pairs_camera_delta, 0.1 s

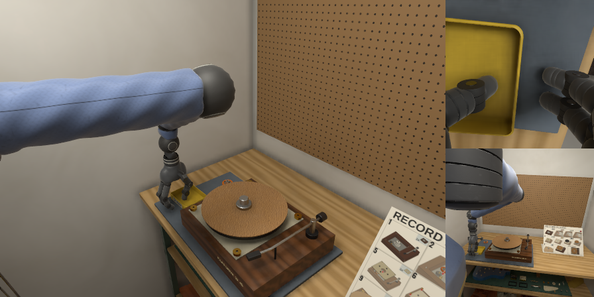R -189 211 1235, 4 88 47, -76 33 -56, 48, tips 0 -36 177, 15 34 178, -15 34 178. Base. Camera 796, -5 -88 -47

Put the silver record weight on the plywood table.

position x=-1 y=-11 z=-5 grip=+1 thumb thumb_x=+0 thumb_y=+0 thumb_z=+0 index index_x=+0 index_y=+0 index_z=+0 middle middle_x=+0 middle_y=+0 middle_z=+0
